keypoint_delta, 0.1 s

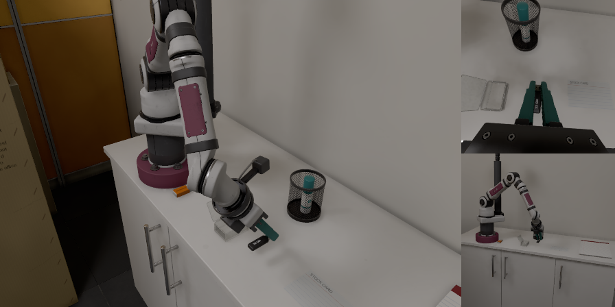R 80 530 568, 48 81 34, 59 -1 -81, 11. Camera 588, 0 52 86, 100 0 0

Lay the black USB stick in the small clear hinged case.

R466497534514490505508490512
